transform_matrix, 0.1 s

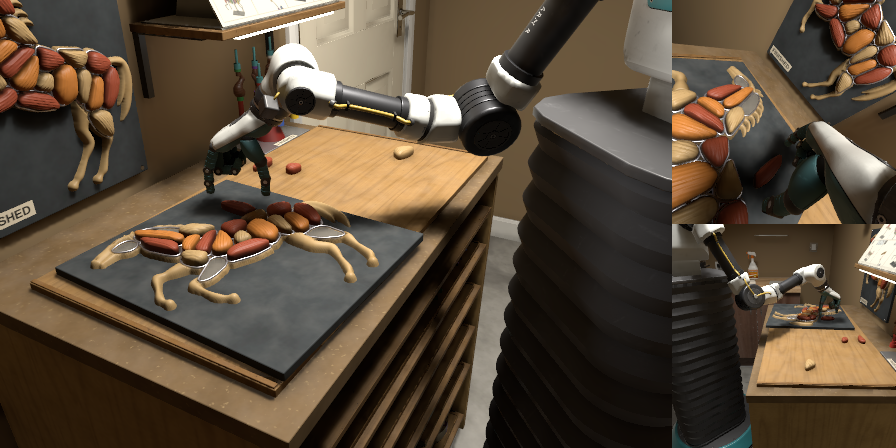R 519 -382 71, 1 0 -100, 95 -32 1, 56, tips 15 -2 124, 15 95 126, 6 43 74, -10 40 66, -22 39 60. Base. Camera 526 513 471, -17 -86 -47, -98 20 -1
matrix: 0.322 0.947 0.007 0.519 0.947 -0.322 0.003 -0.382 0.005 0.005 -1.000 0.071; gripper: 0.056; thumb: 0.015 -0.002 0.124; index: 0.015 0.095 0.126; middle: 0.006 0.043 0.074; ring: -0.010 0.040 0.066; little: -0.022 0.039 0.060
base: 0.000 0.000 0.000

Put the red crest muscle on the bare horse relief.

matrix: 0.419 0.908 0.002 0.519 0.908 -0.419 0.003 -0.382 0.003 0.001 -1.000 0.068; index: 0.015 0.095 0.125; middle: 0.006 0.043 0.075; little: -0.021 0.039 0.060
